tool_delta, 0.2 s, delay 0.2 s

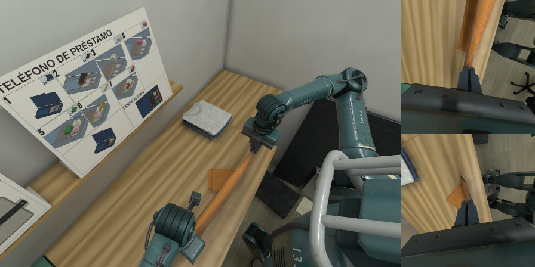R 195 603 403, 0 100 0, 79 0 -61, 4. L -45 604 100, 0 100 0, 79 0 -61, 4. Base. Camera 825, 0 79 62, 100 0 0

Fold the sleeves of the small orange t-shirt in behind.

R501524521500500500499 L500523521500500500499
